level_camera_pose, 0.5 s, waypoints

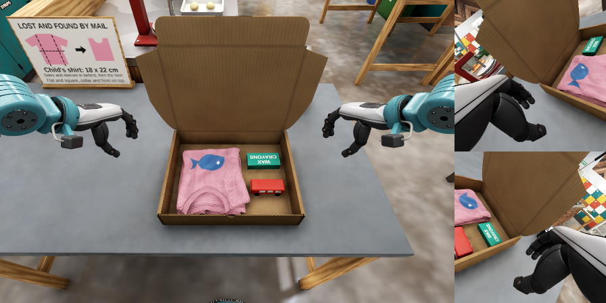R 262 405 345, -8 100 -1, -39 -2 92, 48, tips 15 16 124, 21 78 125, 4 79 126. L -246 407 344, 9 100 -1, -38 3 -92, 45, tips 15 -17 125, 21 -77 126, 4 -77 125. Base. Head 0 52. Camera 558, 0 79 62, 100 0 0
R565601336492600499461498592048t500500500i500500500m500500500 L438602336509600499462503408045t500500500i500500500m500500500 B500500500 E500500

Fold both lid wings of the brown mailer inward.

R567597340467595499473492596044t500501500i500499499m500496499 L437597340533594499474508404045t500501500
